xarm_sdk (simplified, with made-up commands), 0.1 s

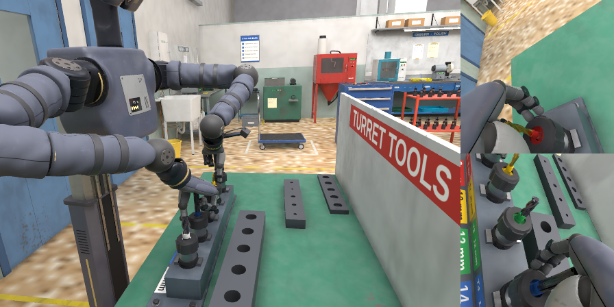R 371 -180 119, 0 0 -100, 52 85 0, 57, tips 15 10 124, 24 82 125, 6 82 125, -10 40 60, -22 41 54. L 332 119 119, 0 0 -100, 32 -95 0, 57, tips 15 -10 125, 24 -83 126, 6 -83 125, -10 -40 60, -22 -40 53. Base. Camera 646 -811 494, -27 92 -29, 96 27 -4
right.set_servo_cartesian([371.4, -180.0, 119.1, -179.8, -0.2, 148.4])
right.set_gripper_position(502)
right.move_thumb(14.6, 10.0, 124.4)
right.move_index(23.6, 81.5, 125.2)
right.move_middle(6.4, 81.8, 125.2)
right.move_ring(-9.9, 40.0, 60.3)
right.move_little(-22.0, 40.8, 54.0)
left.set_servo_cartesian([331.7, 118.5, 119.3, 179.9, 0.0, 18.7])
left.set_gripper_position(508)
left.move_thumb(15.2, -10.2, 124.5)
left.move_index(24.0, -82.6, 125.7)
left.move_middle(5.7, -82.5, 125.5)
left.move_ring(-10.0, -40.1, 60.2)
left.move_little(-22.2, -40.1, 53.3)
base.move(0.0, 0.0, 0.0)

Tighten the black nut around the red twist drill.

right.set_servo_cartesian([371.1, -179.0, 118.6, -179.8, -0.2, 166.1])
right.set_gripper_position(492)
right.move_thumb(14.7, 10.8, 124.4)
right.move_index(23.6, 81.6, 125.2)
right.move_middle(6.3, 82.1, 125.2)
right.move_ring(-10.0, 40.3, 62.1)
right.move_little(-21.4, 39.6, 58.1)
left.set_servo_cartesian([332.1, 118.7, 119.2, 179.9, 0.0, 35.8])
left.set_gripper_position(500)
left.move_thumb(15.2, -10.9, 124.5)
left.move_index(23.6, -82.7, 125.7)
left.move_middle(5.7, -82.8, 125.4)
left.move_ring(-10.3, -40.3, 61.6)
left.move_little(-21.2, -39.3, 58.3)
base.move(-0.1, 0.0, 0.0)
